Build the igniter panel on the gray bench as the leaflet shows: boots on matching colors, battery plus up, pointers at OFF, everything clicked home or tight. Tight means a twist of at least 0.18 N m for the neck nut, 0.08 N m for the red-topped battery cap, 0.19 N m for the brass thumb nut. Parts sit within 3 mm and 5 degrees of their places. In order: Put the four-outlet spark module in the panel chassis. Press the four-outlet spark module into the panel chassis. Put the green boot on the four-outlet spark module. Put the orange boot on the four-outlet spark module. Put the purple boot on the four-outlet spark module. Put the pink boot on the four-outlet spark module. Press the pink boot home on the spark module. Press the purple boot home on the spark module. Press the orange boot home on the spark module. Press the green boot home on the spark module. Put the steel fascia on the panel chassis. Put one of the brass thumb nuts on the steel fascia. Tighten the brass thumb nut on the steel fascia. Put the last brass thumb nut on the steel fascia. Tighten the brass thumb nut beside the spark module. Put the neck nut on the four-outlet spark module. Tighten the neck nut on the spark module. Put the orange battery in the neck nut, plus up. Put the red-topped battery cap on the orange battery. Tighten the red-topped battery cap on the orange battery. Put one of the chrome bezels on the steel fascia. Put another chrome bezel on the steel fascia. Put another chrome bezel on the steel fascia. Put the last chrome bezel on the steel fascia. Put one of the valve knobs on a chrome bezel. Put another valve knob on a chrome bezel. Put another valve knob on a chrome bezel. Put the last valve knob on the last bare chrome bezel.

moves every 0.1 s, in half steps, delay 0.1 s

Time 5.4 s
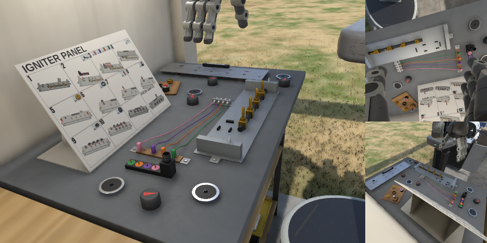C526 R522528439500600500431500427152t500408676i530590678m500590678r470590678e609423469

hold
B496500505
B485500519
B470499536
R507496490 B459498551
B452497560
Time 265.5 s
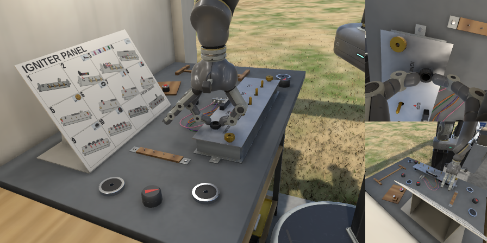C526 R515588425500600501402500522021t500477658i530625657m500521661r470624657e573439417

R500500500498390499500m500494497
R502500501500390500500
R502500501500390500500m500494497e494498534
R500500500501390498500
R500500500501390498500
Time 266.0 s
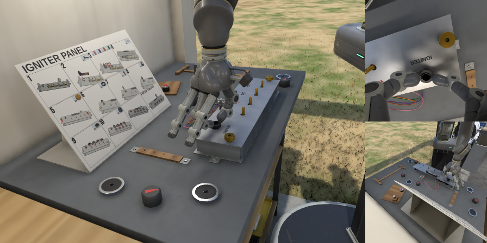C526 R515588425500600500435500424021t500477658i530625657m500521660r470624657e571437429

R500500500500390500500
R500500500500390500500m500494497
R500500500500390500500
R500500500500390500500
R500500500501390498500
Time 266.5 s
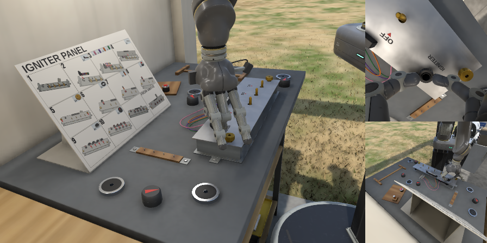C526 R515588425500600500536500407021t500477658i530625657m500521660r470624657e569437440

R500500500501390498500
R500500500498390499500e493504536
R500500500498394499500t500505498
R500500500500410500500
R500500500500430500500
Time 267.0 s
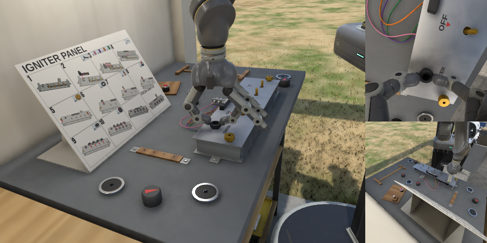C526 R515588425500600500599500485021t500477657i530625657m500522660r470624657e566438451

R500506500500462500500m500493497
R500510500500494500500
R500510500500528500500
R500510500500556500500
R500508500500582500500
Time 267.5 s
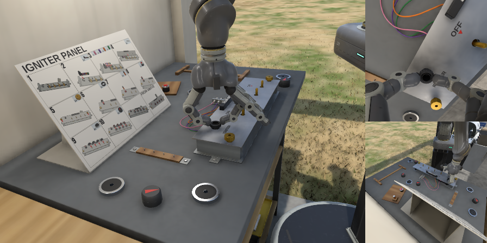C526 R515588426500600500600500495022t500477657i530625657m500522659r470624657e566439453

R500508500500600500500
R500508500500608500500t500505499m500492499
R500508500500608500500
R500508500500608500500
R500508500500608500500e504500453
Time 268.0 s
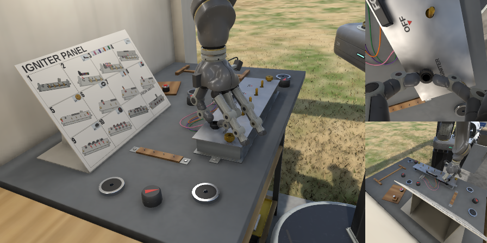C526 R515588426500600500555500416022t500477657i530625657m500522659r470624657e567437445

R500508500501608498500m500492499
R500508500501608498500
R500510500500608500500t500505499m500492499
R500510500502608501500
R500510500502608499500
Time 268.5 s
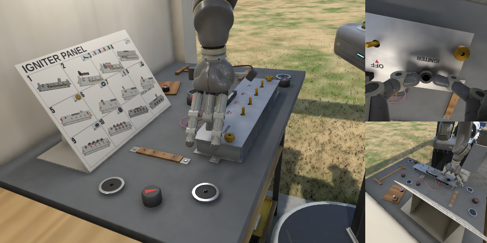C526 R515588425500600500457499410021t500477658i530625657m500521660r470624657e569437434

R500510500501608498500
R500510500500608500500
R499510502500608500500m500493499e504510451
R502510501500608500500
R502510501502608501500
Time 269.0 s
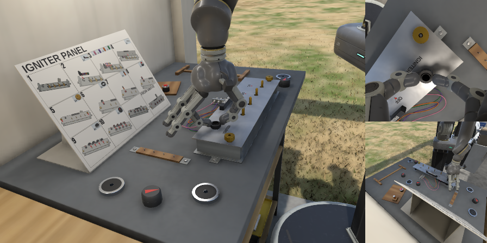C526 R515588425500600499401500490021t500477658i530625657m500521660r470624657e571438423

R502510501502608499500
R502510501501608498500t500505498
R502510501500608500500m500493500
R502510501500606500500
R502510501502590501500
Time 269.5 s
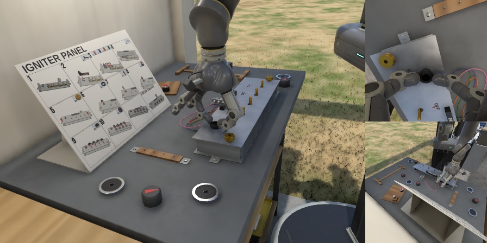C526 R515588425500600500439500579021t500477658i530625657m500521660r470624657e573441411

R500510500502568501500
R500510500500538500500
R500510500501514498500
hold
R500510500500502500500t500505498
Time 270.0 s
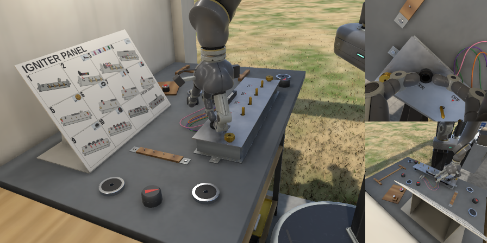C526 R515588426500600501476500597021t500476658i530625657m500521660r470624657e575444404

hold
hold
R502498501
R502488501498494499500m500494500
R502488501498454499500
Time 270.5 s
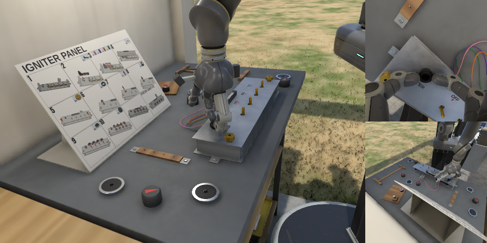C526 R515588426500600501476500597021t500477659i530625657m500521661r470624657e575443404

R500490500500410500500m500494497
R499494498500392500500t500499500m500495497e494482540
R498498499500390500500t500497501m500503499
R500500500500390500500t500496501m500505500
R499498502498390499500m500505501
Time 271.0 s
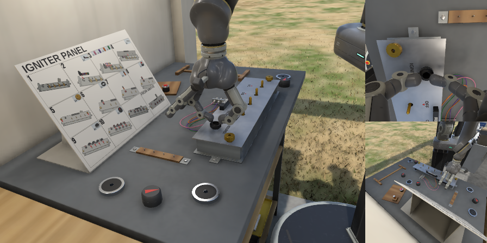C526 R515586425500600501409500542015t500479657i530625657m500517659r470624657e574439413

R499500502498390499500
R498500499500390500500
R500500500500390500500
R500500500500390500500
R499500502500390500500e493498536
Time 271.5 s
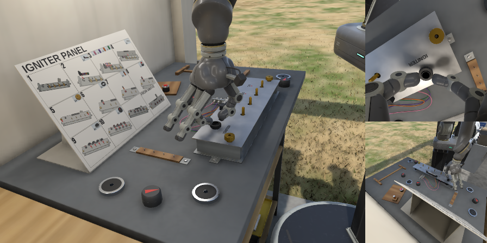C526 R515586425500600500420500440020t500477657i530625657m500521660r470624657e572436427

R500500500500390500500
R501500498500390500500
R499500502500390500500
R499500502501390498500
R500500500501390498500
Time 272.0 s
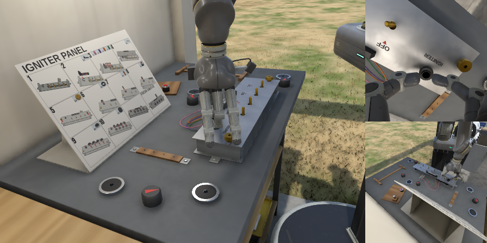C526 R515586426500600500516500401020t500477657i530625657m500521660r470624657e570436438

R500500500498390499500e493504536
R502500501498392499500
R502500501500390500500
R500500500500394500500
R500500500500410500500
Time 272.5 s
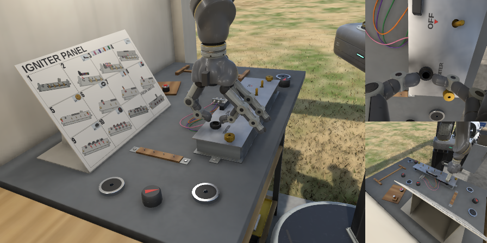C526 R515586426500600500594500467020t500477657i530625657m500521660r470624657e568437448

R500502500500432500500
R500510500500462500500
R498518499500492500500
R501514498498526499500
R500508500500556500500
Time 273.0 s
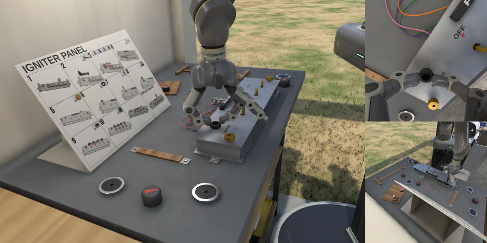C526 R515588426500600500600500506020t500477657i530625657m500520659r470624657e566439453

R500506500500582500500t500499501
R500506500500600500500t500499502m500501502
R500506500500606500500m500502502e503496455
R500506500500608500500
R500506500500608500500
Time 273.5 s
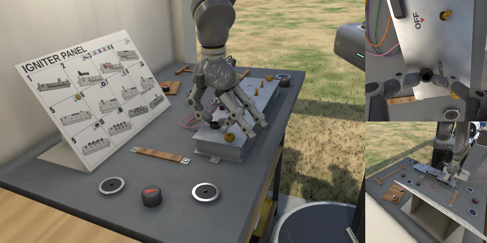C526 R515588426500600500571500429020t500477657i530625657m500520659r470624657e567437445

R502506501500608500500m500502503
R502508501501608498500t500498503m500503503
R502508499501608498500
R500508500500608500500m500503503
R501508498500608500500
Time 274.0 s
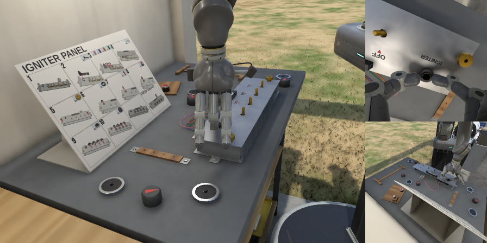C526 R515588426500600500476500403019t500477657i530625657m500520659r470624657e569437435

R501508498500608500500m500504503e506508452
R500508500500608500500
R501508498500606500500
R500508500500606500500t500497502
R500508500501608498500m500505503
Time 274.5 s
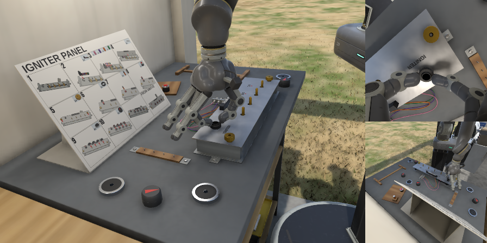C526 R515588426500600500405500470019t500477658i530625657m500520660r470624657e571437424

R500508500501608498500t500497503
R500508500502606501500
R500508500502606501500m500506504e506518445
R500508500500608500500e507520444
R500508500500604500500e508522448
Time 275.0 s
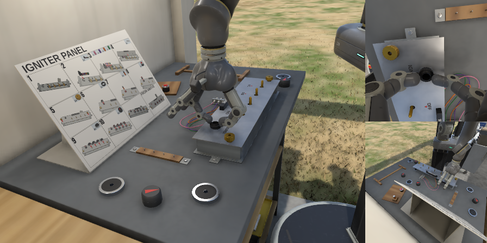C526 R515588426500600500424500565020t500477658i530625657m500520660r470624657e573440412

R500508500502590501500e505522456
R500508500502570501500
R498508499500538500500m500506503
R498508499500512500500
hold
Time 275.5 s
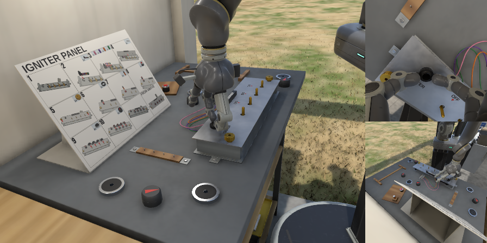C526 R515588425500600500476500597020t500477658i530625657m500521660r470624657e575444402

Rt500496502m500507503
hold
R500500500
R500494500500494500500m500506504
R500492500500454500500t500499500m500500501
R499492502500412500500t500502499m500496498
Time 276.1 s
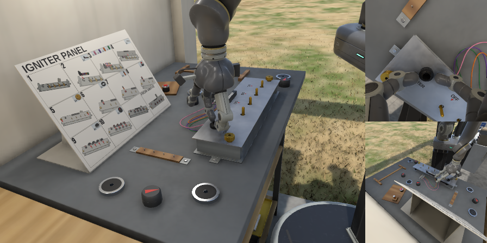C526 R515587425500600500469500595029t500474660i530625657m500527663r470624657e576444403

R498496501500392500500m500495497
R498498499500388500500t500502499
R500498500500390500500m500498499
R502500501500390500500
R500500500501390498500e490492539
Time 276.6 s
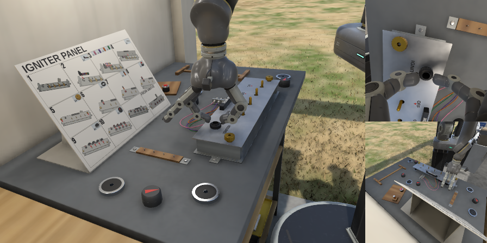C526 R515586425500600500402500522022t500476658i530625657m500522660r470624657e574438416

R500500500499390498500
R500500500498390499500
R499500502500390500500
R499500502500390500500
R500500500500390500500e493498536
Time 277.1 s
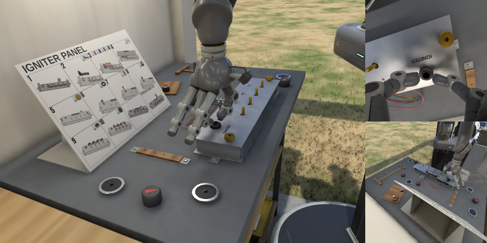C526 R515587425500600500435500424022t500476658i530625657m500522660r470624657e571436428

R500500500500390500500
R500500500498390499500
R500500500498390499500
R499500502500392500500
R500500500500392500500e494502532
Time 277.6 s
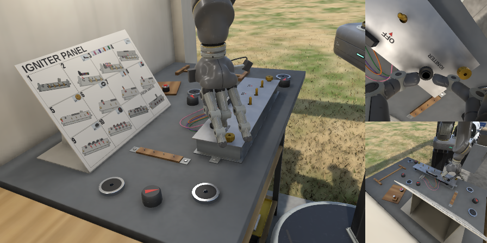C526 R515587425500600500537500407022t500476658i530625657m500522660r470624657e569436439

R500500500500390500500
R500500500500390500500
R502500501500394500500
R500500500500410500500
R500502500500430500500
